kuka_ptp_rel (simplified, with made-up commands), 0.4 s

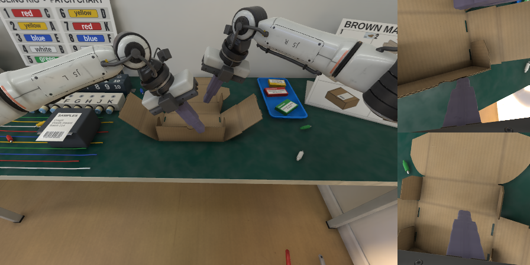R joints 88 21 -83 65 -88 74 -131, 625 -57 879, 19 32 -93, -6 -94 -33, 0. L joints 82 27 -78 91 -83 71 -122, 485 -24 881, 0 -51 -86, -6 -86 51, 0. Torso joints 277. Base. Head -3 49. Camera 147 -4 1244, 66 -3 -75, -5 -100 0

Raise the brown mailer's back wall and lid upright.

R: PTP_REL {A1 1.51, A2 -1.43, A3 -3.65, A4 -6.98, A5 -8.09, A6 -3.90, A7 -3.38}
